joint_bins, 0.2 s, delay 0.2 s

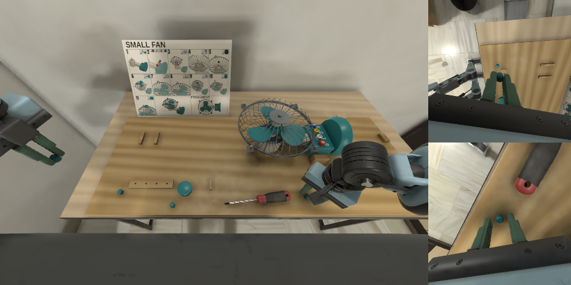R joints 98 72 -91 136 -110 80 111, 342 -295 34, 0 1 -100, 70 71 0, 31. L joints 115 78 -68 130 100 -104 -54, 370 353 226, 0 0 -100, 96 -29 0, 13. Torso joints 363. Base. Head 0 55. Camera 202 0 514, 58 0 -82, 0 -100 0

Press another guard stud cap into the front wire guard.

128 128 128 128 128 128 128 0 128 128 128 128 128 128 128 1 128 128 128 128 128 128
